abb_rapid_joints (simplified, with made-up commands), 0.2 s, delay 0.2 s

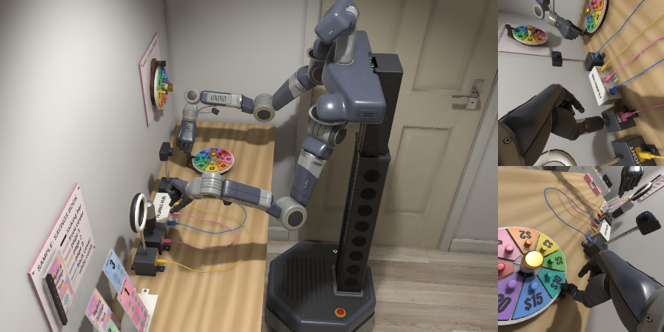R joints 7 51 -11 45 46 -88 -92, 609 -113 876, 14 1 -99, -4 100 0, 14, tips 15 26 124, 15 67 125, 7 44 69, -10 40 62, -21 39 56. L joints 50 40 -28 84 60 -83 -98, 580 346 993, 62 17 -77, -26 97 0, 8, tips 15 -30 124, 15 -63 126, 7 -44 74, -10 -40 66, -22 -40 59. Torso joints 620. Base. Camera 242 1578 2148, 5 -79 -62, -100 -7 1
T_ROB_R: MoveAbsJ [6.6,50.9,-11.5,45.2,46.2,-87.8,-92.2], v10, fine, tool0;
T_ROB_R: g_MoveTo 14.4;
T_ROB_R: Set_thumb [15.1,26.2,124.4];
T_ROB_R: Set_index [15.0,67.2,125.3];
T_ROB_R: Set_middle [6.6,43.8,69.0];
T_ROB_R: Set_ring [-10.0,40.1,62.4];
T_ROB_R: Set_little [-21.3,38.9,56.5];
T_ROB_L: MoveAbsJ [50.3,40.0,-28.3,84.5,59.5,-82.6,-98.2], v10, fine, tool0;
T_ROB_L: g_MoveTo 8.3;
T_ROB_L: Set_thumb [15.1,-30.2,124.1];
T_ROB_L: Set_index [15.0,-63.4,125.9];
T_ROB_L: Set_middle [6.7,-43.7,74.4];
T_ROB_L: Set_ring [-9.9,-40.5,65.8];
T_ROB_L: Set_little [-21.6,-39.6,59.1];
Set_torso [620.0];
Set_base [0.0,0.0,0.0];

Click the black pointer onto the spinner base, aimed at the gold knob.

T_ROB_R: MoveAbsJ [5.6,50.6,-11.5,43.9,46.2,-86.1,-92.4], v30, fine, tool0;
T_ROB_R: g_MoveTo 13.2;
T_ROB_R: Set_thumb [15.4,26.5,124.7];
T_ROB_R: Set_index [14.8,67.5,125.7];
T_ROB_R: Set_middle [6.7,43.6,74.1];
T_ROB_R: Set_ring [-10.0,40.0,65.7];
T_ROB_R: Set_little [-20.6,39.0,58.4];
T_ROB_L: MoveAbsJ [50.2,40.0,-28.3,84.3,59.5,-82.6,-98.2], v10, fine, tool0;
T_ROB_L: g_MoveTo 8.0;
T_ROB_L: Set_thumb [14.6,-30.8,124.1];
T_ROB_L: Set_index [14.8,-63.2,125.9];
T_ROB_L: Set_middle [6.6,-43.7,74.5];
T_ROB_L: Set_ring [-9.9,-40.5,65.9];
T_ROB_L: Set_little [-21.3,-39.5,58.4];
Set_base [0.1,-0.1,0.0];
